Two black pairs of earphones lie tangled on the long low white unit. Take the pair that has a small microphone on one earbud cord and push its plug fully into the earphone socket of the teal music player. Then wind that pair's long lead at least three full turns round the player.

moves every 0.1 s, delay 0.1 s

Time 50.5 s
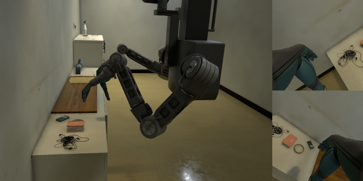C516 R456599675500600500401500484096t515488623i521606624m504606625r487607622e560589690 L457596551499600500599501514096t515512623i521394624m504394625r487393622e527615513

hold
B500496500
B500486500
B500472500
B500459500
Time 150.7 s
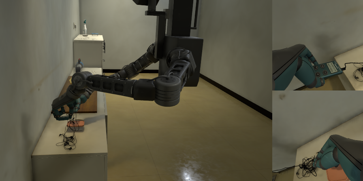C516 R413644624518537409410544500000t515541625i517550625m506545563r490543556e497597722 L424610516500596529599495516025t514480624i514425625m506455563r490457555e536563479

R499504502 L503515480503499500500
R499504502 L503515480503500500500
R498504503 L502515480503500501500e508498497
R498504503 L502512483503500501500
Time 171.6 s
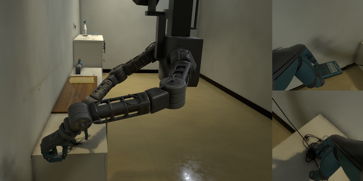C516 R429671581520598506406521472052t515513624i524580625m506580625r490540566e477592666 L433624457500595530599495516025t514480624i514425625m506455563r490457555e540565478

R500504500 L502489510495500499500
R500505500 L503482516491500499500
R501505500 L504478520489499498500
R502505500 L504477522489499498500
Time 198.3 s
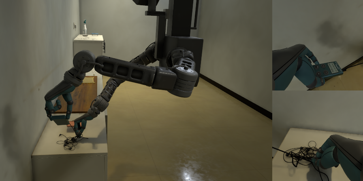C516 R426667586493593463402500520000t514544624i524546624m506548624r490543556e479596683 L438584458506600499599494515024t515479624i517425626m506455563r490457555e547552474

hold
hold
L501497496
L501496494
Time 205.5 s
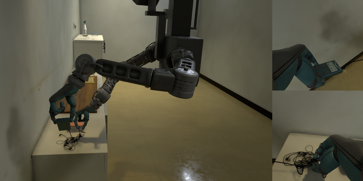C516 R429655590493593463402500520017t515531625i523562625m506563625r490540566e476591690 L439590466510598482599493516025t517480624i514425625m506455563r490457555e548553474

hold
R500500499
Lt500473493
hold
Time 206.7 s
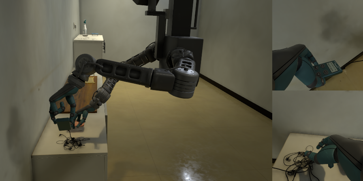C516 R429655590493593463402500520037t567568603i527622615m506618626r487564614e476591689 L439590466510598482599493516025t516480625i514426625m506455563r490457555e548553474

Rt490535471i499517488m498534477r495580484
Rt489515488i500508492
Rt493504498m500508492
Rr500503496
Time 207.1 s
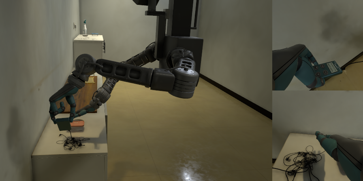C516 R429655590493593463402500520030t558602575i526641600m504652603r482644599e476591689 L439590466510598482599493516025t515480624i514425625m506455563r490457555e548553474

hold
R500500500500499500500
R500499500502493500500
R501497500505486500500t500501499
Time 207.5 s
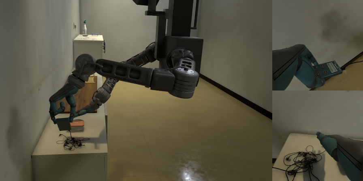C516 R429655590494593464401500516029t555603575i526641600m504653602r482645597e476590690 L439590466510598482599493516025t515480624i514425625m506455563r490457555e548553474

R501495499508478499500 L500500500
R501495499509472499500e489478506
R500494499510470499500e488474505
R501495499510469498500e488475501
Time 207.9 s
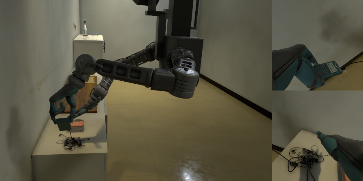C516 R430653590504597474401500485028t555604574i526641600m504653602r482645597e473585692 L439590466510598482599493516025t515480624i514425625m506455563r490457555e548553474

R503495498510469498500e489476497
R503495498510469499500e490477495
R503496497510469499500e490478489
R503498498511469499500
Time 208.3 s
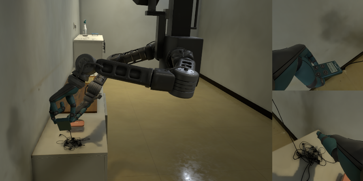C516 R431652590514599496420509440028t555604574i526641600m504653602r482645597e468573690 L439590466510598482599493516025t515480624i514425625m506455563r490457555e548553474

R503499498511469499500
R504501498511469498500
R505503498510469498500
R505503498510469499500
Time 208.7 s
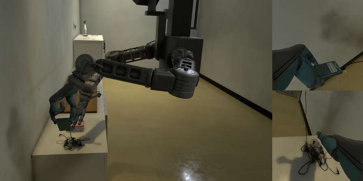C516 R432652590513598515449520416028t555604574i526641600m504653602r482645597e466569685 L439590466510598482599493516025t515480624i514425625m506455563r490457555e548553474

R505503498510469499500 Lt500473493i505527493
R505503498510470499500
R504502499509475499500
R503501499507481499500
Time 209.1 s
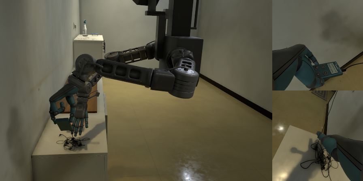C516 R434653590504594533488533406028t555604574i526641600m504653602r482645597e466569676 L439590466510598482599493516025t513480624i516425626m506455563r490457555e548553474

R502501500504489499500 Lt504473492
R501501500501496500500
hold
hold
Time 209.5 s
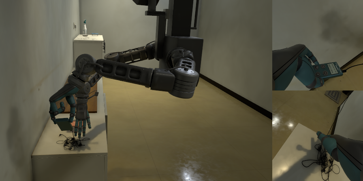C516 R434653590500593537501537407028t555604574i526641600m504653602r482645597e466570672 L439590466510598482599493516025t513480624i517425626m506455563r490457555e548553474

Lt505473493
hold
R498502499499500500500e500499499
R496507497496499500500e501503499
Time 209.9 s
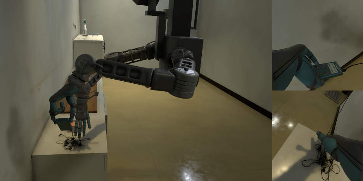C516 R434653590500593537501537407028t555604574i526641600m504653602r482645597e466570672 L439590466510598482599493516025t514480624i516425626m506455563r490457555e548553474

R493513493492497500500
R491518490489496500500
R491521489489496500500 Lt505473492
R491524490490497500500
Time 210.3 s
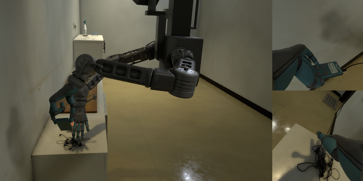C516 R431660586499597524506524403028t555604574i526641600m504653602r482645597e468576670 L439590466510598482599493516025t515480624i516425626m506455563r490457555e548553474

R494524493492498500500
R497520497
R499516499
R500514500
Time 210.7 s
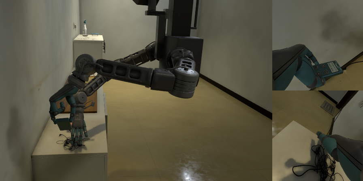C516 R429669584499599517508517402028t555604574i526641600m504653602r482645597e472583667 L439590466510598482599493516025t517480624i516425626m506455563r490457555e548553474

R500512500
R500510500
R500507500
R500504500
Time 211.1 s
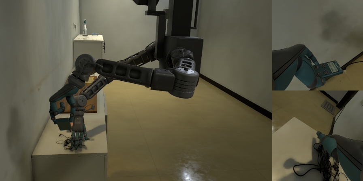C516 R429673584499599517508517402028t555604574i526641600m504653602r482645597e473585665 L439590466510598482599493516025t517480624i516425626m506455563r490457555e548553474

hold
hold
hold
L499492506498500500500
L499484514497500500500
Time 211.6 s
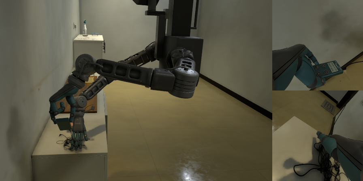C516 R429673584499599517507517402028t555604574i526641600m504653602r482645597e473585665 L439589466510598481599493516025t517480624i516425626m506455563r490457555e548553474

L497476523495499501500
L497471527493499500500
L497468530492499500500e485492503
L497468530493499500500e484492504
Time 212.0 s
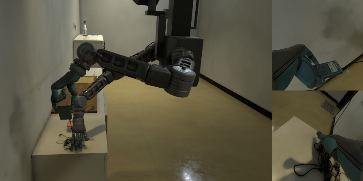C516 R429673584499598517507517402028t555604574i526641600m504653602r482645597e473585665 L437578477510596472598495517025t517480624i516425626m506455563r490457555e543551475

L498473524494499500500
L498480518496499500500
L499489510497499500500
hold
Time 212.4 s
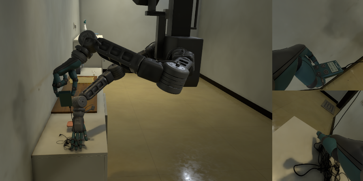C516 R429673584499598517507517402028t555604574i526641600m504653602r482645597e473586665 L437569484510594466598497519025t517480624i516425626m506455563r490457555e538550476

hold
hold
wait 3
L500501500
hold
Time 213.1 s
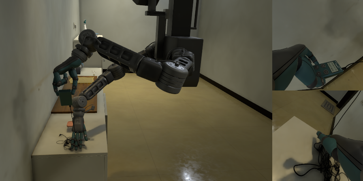C516 R429673584499599517507517402028t555604574i526641600m504653602r482645597e473586665 L437569485510593465598497519025t517480624i516425626m506455563r490457555e538550477

hold
hold
hold
L500493495
L501486489
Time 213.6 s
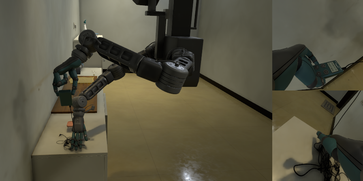C516 R429673584499599517507517402028t555604574i526641600m504653602r482645597e473586665 L437569484510593465598496519025t517480624i516425626m506455563r490457555e538550477

L501483486
L501485487
L501490492
hold
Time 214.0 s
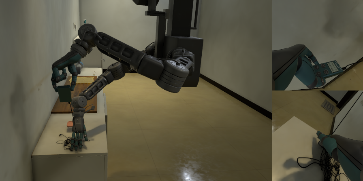C516 R429673584499599517507517402028t555604574i526641600m504653602r482645597e473586665 L437563479510593466598497519025t517480624i516425626m506455563r490457555e538548476

Ri500503496 L500499500
Ri501504495
Ri501504494
Ri501504494
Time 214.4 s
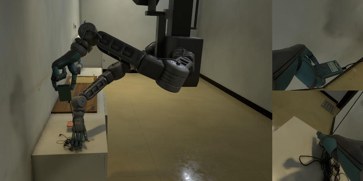C516 R429673584499599517507517402029t555604574i527643598m504653602r482645597e473586665 L437562479510593465598497519025t517480624i516425626m506455563r490457555e538548476

Ri500502497
Ri500501498
hold
Ri500502497
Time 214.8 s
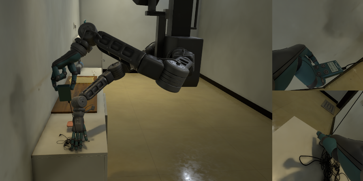C516 R429673584499599517507517402029t555604574i527642599m504653602r482645597e473586665 L437562479510593465598497519025t517480624i516425626m506455563r490457555e538548476

hold
Ri500503495
R498499503i500503495 L498497502
R496498506i501504494 L496494503
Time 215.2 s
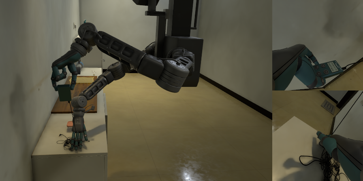C516 R429673584499599517508517402029t555604574i526642599m504653602r482645597e473586665 L437562479510593465598496519025t517480624i516425626m506455563r490457555e537548477

R494497510i501503496 L494491505
R493497511e497496506 L494490506
R492498512i500502496e497495506 L493489507
R492498512i500502495 L493488507
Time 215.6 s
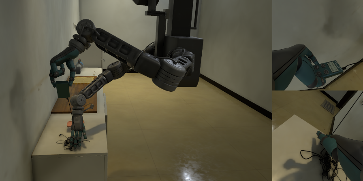C516 R426672588499599517508517402029t555604574i527643597m504653602r482645597e472584668 L435558482510593465598497519025t517480624i516425626m506455563r490457555e533547478

R493498513i500502495 L493488506
R493497512i500503493 L494489506
R494498510i501504492 L495491505
R496498507i500504492 L496493504
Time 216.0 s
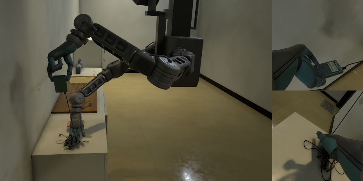C516 R423671593499599517507517402031t555604574i527646592m504654602r482645597e471584671 L432554484510593466598497519025t517480624i516425626m506455563r490457555e529546480

R498499503i500499502
Ri499495508
hold
Ri500498504
